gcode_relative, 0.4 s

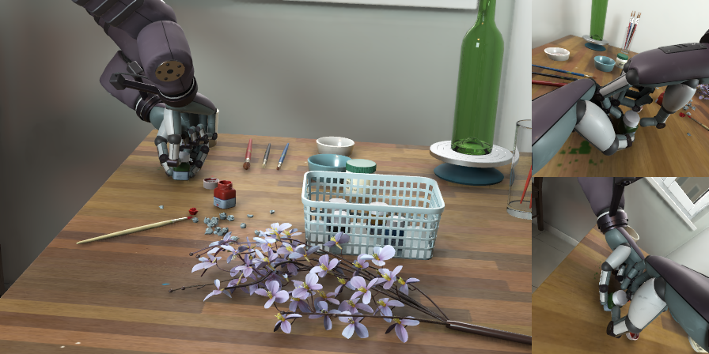R 649 -189 28, 3 7 -100, 46 89 8, 19, tips 15 17 122, 15 68 122, 7 35 78, -9 33 68, -22 32 61. L 657 -187 16, -7 -77 -63, -100 9 0, 14, tips 15 -15 139, 14 -50 142, 7 -37 66, -9 -36 58, -23 -36 52. Camera 450 -1665 473, 22 93 -30, 97 -22 4

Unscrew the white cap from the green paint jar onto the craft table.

T1 G91 G1 X-0.7 Y-0.2 Z-1.3 A-0.1 B0.1 C-24.5 S19.7
T1 M100 (index) 0.1 -1.5 0.1
T1 M100 (middle) 0.0 0.4 1.2
T1 M100 (little) -0.1 -1.1 1.2
T2 G91 G1 X0.0 Y0.0 Z0.0 A0.0 B0.0 C0.0 S0.1
